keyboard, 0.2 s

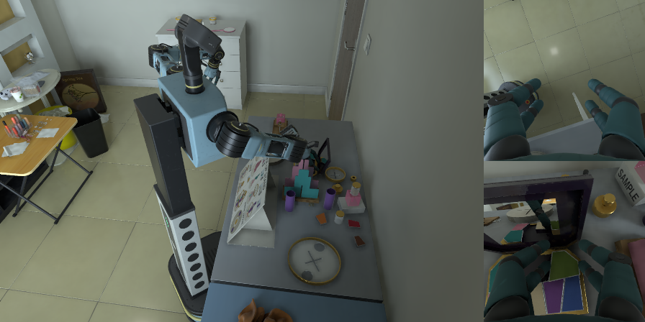R 313 1092 1184, 57 81 -14, -24 0 -97, 40, tips 19 -28 131, 19 28 131, -19 29 131, -19 -29 131. L -217 903 1665, -29 94 15, 47 1 88, 67, tips 19 42 131, 19 -42 131, -19 -41 131, -19 42 131. Base. Camera 1926, -2 66 75, 100 3 0

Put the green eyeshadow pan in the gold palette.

R> f4 s1 x1 L> x1
